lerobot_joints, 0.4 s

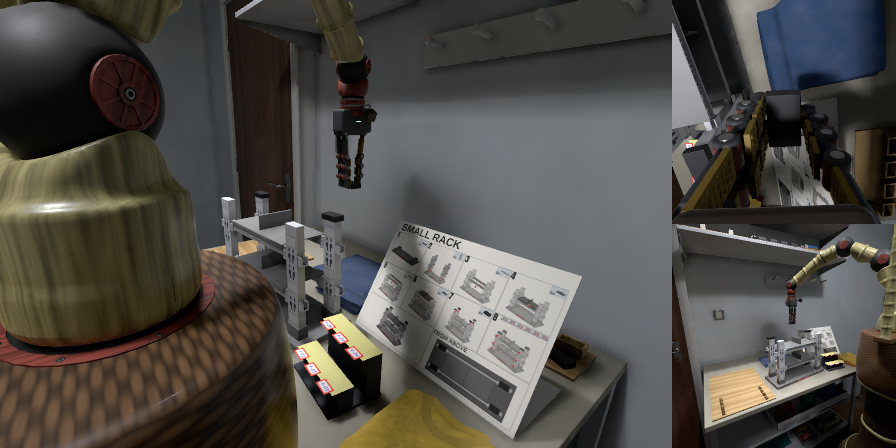R joints -32 25 27 72 0 56 -54, 598 357 366, 1 0 -100, 100 -6 1, 28. Torso joints 422. Base. Camera 40 -359 514, 55 78 -29, 82 -58 1
{"j1.pos": -32.2, "j2.pos": 24.6, "j3.pos": 26.8, "j4.pos": 72.3, "j5.pos": -0.2, "j6.pos": 55.6, "j7.pos": -54.0, "grip.pos": 21, "t1.pos": 422.0, "forward.pos": 0.0, "left.pos": 0.0, "turn_left.pos": 0.0}

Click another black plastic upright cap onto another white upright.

{"j1.pos": -40.9, "j2.pos": 22.5, "j3.pos": 27.1, "j4.pos": 74.2, "j5.pos": 0.0, "j6.pos": 55.6, "j7.pos": -48.2, "grip.pos": 0, "t1.pos": 422.0, "forward.pos": 0.0, "left.pos": -0.1, "turn_left.pos": 0.0}
